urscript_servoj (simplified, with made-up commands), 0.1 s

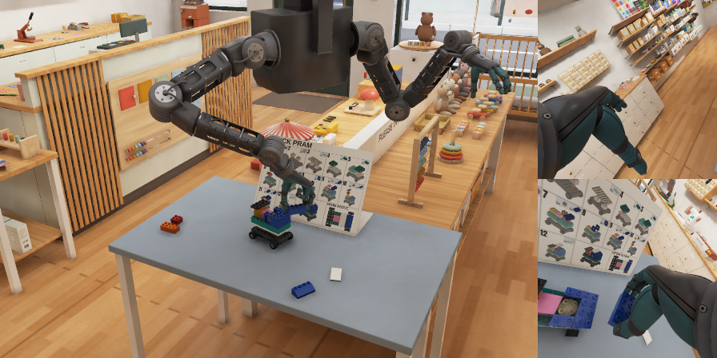R joints 9 75 -51 127 70 -43 -47, 300 -233 164, 8 -12 -99, 7 99 -11, 57, tips 15 9 125, 23 81 125, 6 81 125, -10 43 55. L joints 2 26 36 134 44 -90 -4, 449 437 466, 34 -1 -94, -94 0 -34, 96, tips 15 12 123, 21 -106 124, 4 -106 125, -13 -107 122. Torso joints 523. Base. Camera 1546 -1054 959, -78 45 -42, 51 86 -2
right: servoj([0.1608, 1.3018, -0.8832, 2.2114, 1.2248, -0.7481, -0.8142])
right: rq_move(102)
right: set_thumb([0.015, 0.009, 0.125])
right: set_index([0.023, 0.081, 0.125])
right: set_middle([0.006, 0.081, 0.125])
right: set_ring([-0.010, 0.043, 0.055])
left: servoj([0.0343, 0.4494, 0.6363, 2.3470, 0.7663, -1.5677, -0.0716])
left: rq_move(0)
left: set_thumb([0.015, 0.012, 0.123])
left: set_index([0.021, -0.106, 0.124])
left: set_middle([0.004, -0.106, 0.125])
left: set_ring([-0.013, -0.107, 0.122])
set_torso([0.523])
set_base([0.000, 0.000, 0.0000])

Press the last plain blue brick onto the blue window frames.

right: servoj([0.1042, 1.4239, -0.9161, 2.2851, 1.2909, -0.6890, -1.0115])
right: rq_move(141)
right: set_thumb([0.017, 0.044, 0.118])
right: set_index([0.022, 0.062, 0.122])
right: set_middle([0.005, 0.062, 0.120])
left: servoj([0.0344, 0.4498, 0.6355, 2.3474, 0.7649, -1.5676, -0.0712])
set_base([0.000, 0.000, -0.0002])
